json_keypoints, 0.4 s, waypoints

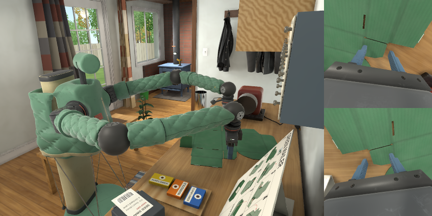R 927 -233 31, 0 10 -99, -2 99 10, 62. L 921 94 31, 0 -11 -99, -2 99 -11, 62. Base. Camera 852 -1141 570, -24 91 -34, 97 24 -4
{"right": {"points": [927.8, -245.2, 149.9, 928.0, -273.5, 26.4, 926.8, -192.4, 34.7]}, "left": {"points": [920.3, 107.2, 149.9, 920.1, 134.8, 26.2, 921.7, 53.4, 35.1]}, "base": [0.0, 0.0, 0.000]}

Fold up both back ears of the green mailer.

{"right": {"points": [927.0, -243.8, 141.4, 927.1, -272.2, 17.8, 925.9, -191.1, 26.1]}, "left": {"points": [919.0, 105.9, 140.8, 918.7, 133.6, 17.1, 920.3, 52.2, 26.0]}}
